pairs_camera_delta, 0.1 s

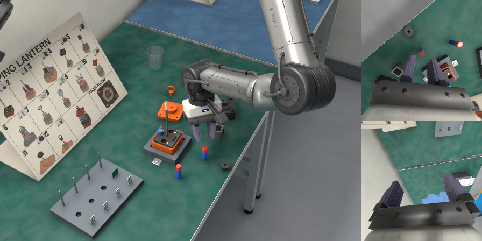R -439 -14 1002, 1 71 70, 88 32 -34, 94. L 64 36 1324, 9 86 50, -96 21 -20, 30. Base. Camera 1046, -1 -71 -70

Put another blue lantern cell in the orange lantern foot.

R: position x=+0 y=+0 z=+0 | L: position x=-1 y=+16 z=+15 rotation rx=+0.0 ry=-0.2 rz=+0.0 | base forward=+0 left=+0 turn_left=+0.0
